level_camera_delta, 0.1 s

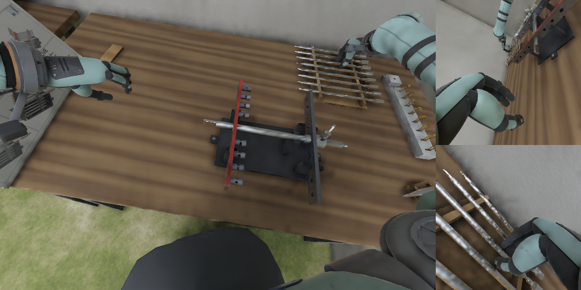R 470 392 555, 6 99 8, 15 -9 98, 16, tips 13 25 104, 18 54 105, 3 54 105. L -185 278 258, 9 92 39, -87 26 -41, 26, tips 12 -20 104, 18 -59 105, 3 -59 105. Base. Camera 420, 6 88 46, 100 -7 0

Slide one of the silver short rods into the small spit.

R500500500500500500492t500504500i500496500m500495500 L500500500500500500501t500499500m500500500 B500500500
